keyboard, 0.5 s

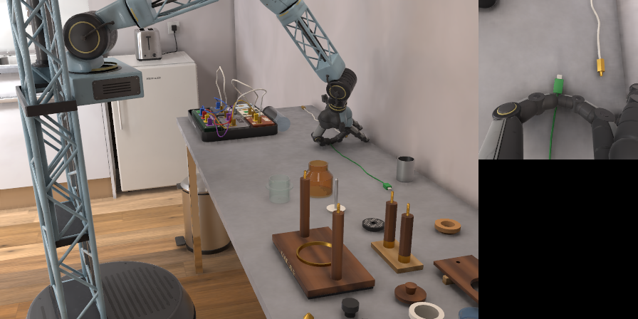R 309 591 1819, -3 86 50, 97 -10 23, 0, tips 0 -12 159, 30 125 157, 0 7 162, -30 125 157. Base. Camera 599, -1 33 94, 100 3 0

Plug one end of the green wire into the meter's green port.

> r7 thumb 0 4 -3 index 0 -12 9 middle 0 -12 -7 ring 0 -11 8
